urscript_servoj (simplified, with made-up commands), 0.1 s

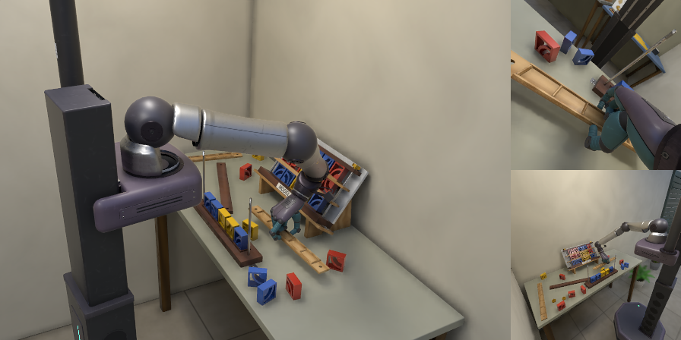R joints 22 101 55 58 -58 85 -150, 496 29 43, 0 0 -100, -100 3 0, 20, tips 17 22 106, 17 70 107, 6 44 65, -10 41 57, -21 41 52. Torso joints 889. Base. Camera -363 -1013 960, 51 73 -45, 83 -56 4
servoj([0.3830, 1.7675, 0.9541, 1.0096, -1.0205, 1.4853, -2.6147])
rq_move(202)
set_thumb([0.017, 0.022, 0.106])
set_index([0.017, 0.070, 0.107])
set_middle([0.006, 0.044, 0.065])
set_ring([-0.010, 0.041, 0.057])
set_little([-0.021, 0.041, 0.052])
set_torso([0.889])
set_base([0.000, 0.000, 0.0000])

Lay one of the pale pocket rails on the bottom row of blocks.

servoj([0.4033, 1.6532, 0.9999, 1.2070, -0.9623, 1.4778, -2.4460])
rq_move(241)
set_thumb([0.018, 0.027, 0.105])
set_index([0.018, 0.065, 0.105])
set_middle([0.006, 0.045, 0.063])
set_ring([-0.011, 0.042, 0.056])
set_little([-0.021, 0.041, 0.051])
set_torso([0.887])
